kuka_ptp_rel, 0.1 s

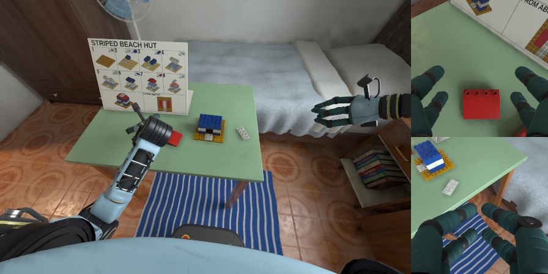R joints 17 50 9 104 86 -86 52, 515 -318 904, 45 59 -67, 79 -61 0, 4, tips 19 -10 131, 19 10 131, -19 11 131, -19 -11 131. L joints 5 16 -21 126 -30 -103 147, 471 289 797, 53 55 -64, 72 -69 0, 84, tips 19 50 131, 19 -50 131, -19 -50 131, -19 50 131. Torso joints 571. Base. Camera 125 7 1261, 58 7 -81, 12 -99 0

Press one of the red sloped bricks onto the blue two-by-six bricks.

R: GRIP(4.7)
L: PTP_REL {A1 -0.13, A2 -0.39, A3 0.06, A4 -0.02, A5 -0.37, A6 0.13, A7 -0.23}
L: GRIP(84.5)
